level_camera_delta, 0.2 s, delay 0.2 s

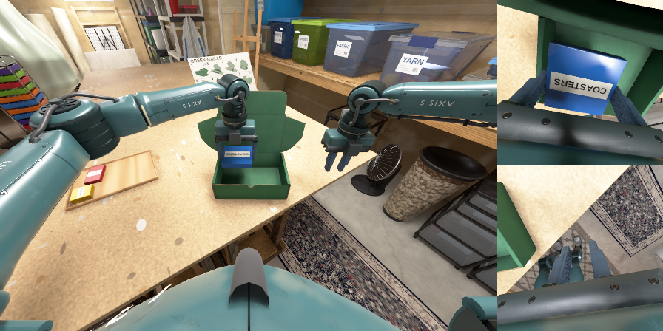R 260 346 366, 1 100 -1, 100 -1 -1, 28. L -37 348 419, 0 100 0, 100 0 0, 94. Base. Head 0 43. Camera 471, 0 68 73, 100 0 0

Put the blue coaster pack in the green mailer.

R499500500 L508552502500500500495 B500500500
